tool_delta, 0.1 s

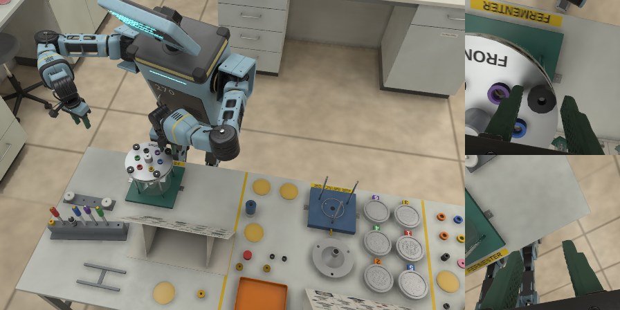R -618 1229 1056, 1 100 1, -89 1 45, 44. L -270 1319 986, 0 100 -1, 98 -1 -22, 42. Base. Camera 1539, 0 81 59, 100 0 0

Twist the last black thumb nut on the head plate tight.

R500500500 L500500501500500445500 B500500500
